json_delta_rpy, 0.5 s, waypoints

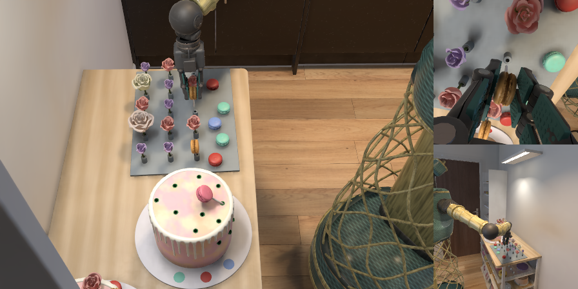R 501 -561 123, 6 16 -98, -85 53 3, 23. Camera 1009 277 1169, -34 -49 -80, -82 58 0

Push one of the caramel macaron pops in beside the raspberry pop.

{"arm": {"position": {"x": 11.3, "y": 68.3, "z": 59.3}, "rotation": {"roll": 0.1, "pitch": 0.0, "yaw": 0.0}, "grip": 0.18}}
